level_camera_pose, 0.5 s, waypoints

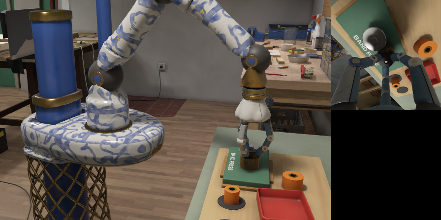R 233 414 926, 1 100 0, 30 -1 -95, 25, tips 0 -20 146, 19 10 146, -18 10 146. Base. Camera 502, 0 31 95, 100 0 0
R558603482501600500530499405025t500500500i500500500m500500500 B500500500

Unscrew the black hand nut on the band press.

R558603482501600500592499461009t500514493i482486489m521493489
